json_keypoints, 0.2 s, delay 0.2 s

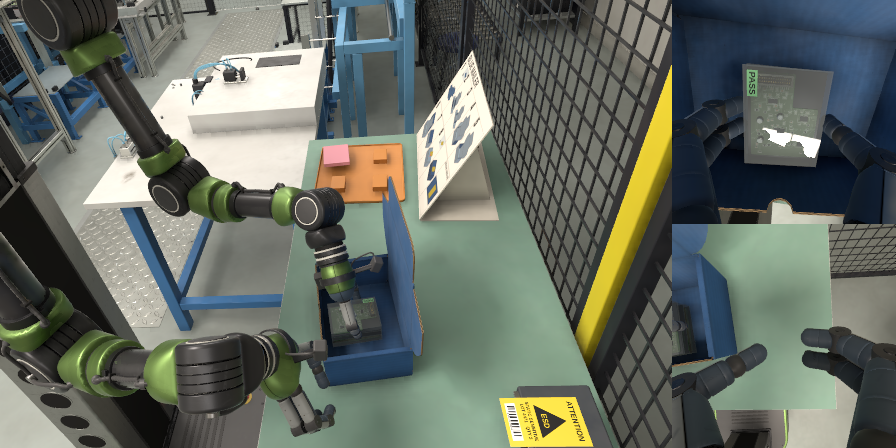R 497 -289 132, 50 0 -87, 1 -100 0, 30, tips 0 -24 130, 12 23 131, -12 23 131. L 536 -57 41, 17 2 -99, 11 -99 0, 71, tips 0 45 143, 12 -44 145, -12 -44 145. Base. Camera 577 -667 788, -7 77 -64, 100 0 -10
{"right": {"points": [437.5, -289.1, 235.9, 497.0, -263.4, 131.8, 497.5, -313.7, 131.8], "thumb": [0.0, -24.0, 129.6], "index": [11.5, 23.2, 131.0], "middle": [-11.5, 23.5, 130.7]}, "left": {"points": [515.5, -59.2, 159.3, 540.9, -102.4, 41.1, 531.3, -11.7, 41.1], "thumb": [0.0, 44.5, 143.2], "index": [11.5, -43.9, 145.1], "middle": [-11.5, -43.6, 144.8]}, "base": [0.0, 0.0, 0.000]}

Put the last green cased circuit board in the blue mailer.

{"right": {"points": [437.7, -289.4, 235.8, 497.2, -263.8, 131.7, 497.7, -313.7, 131.7], "thumb": [0.0, -24.1, 128.6], "index": [11.5, 23.8, 130.9], "middle": [-11.5, 23.9, 130.6]}, "left": {"points": [515.6, -58.4, 158.5, 541.0, -101.6, 40.3, 531.3, -11.1, 40.3], "thumb": [0.0, 45.1, 144.3], "index": [11.5, -45.0, 146.1], "middle": [-11.5, -44.7, 146.3]}, "base": [-0.1, 0.0, 0.000]}
